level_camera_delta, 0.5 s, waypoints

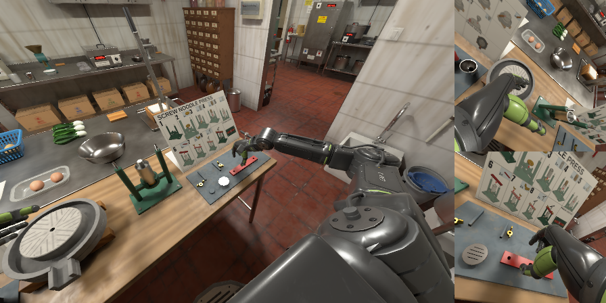R 53 535 523, -12 99 -1, -54 -6 84, 31, tips 15 15 124, 15 79 126, 6 44 74, -10 40 66, -21 39 60. L -455 337 162, 42 46 78, 84 -51 -15, 96, tips 15 12 123, 21 -106 124, 4 -106 125, -13 -107 122, -28 -104 102. Base. Camera 607, 0 68 73, 100 0 0

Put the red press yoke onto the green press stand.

R536526521501486488499t500500500m500500500r500500500l500500500 L500500500 B500500500
